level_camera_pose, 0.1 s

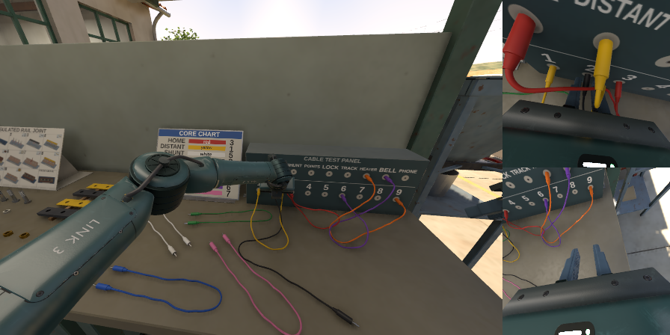R 462 231 275, 7 81 59, 99 0 -12, 26. L 93 380 571, 8 75 65, 99 0 -11, 19. Base. Camera 466, 0 43 90, 100 0 0
R615558319507581559599500488026 L523595393508575565599500489019 B500500500

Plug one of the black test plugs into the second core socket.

L523595393508575566599500489032
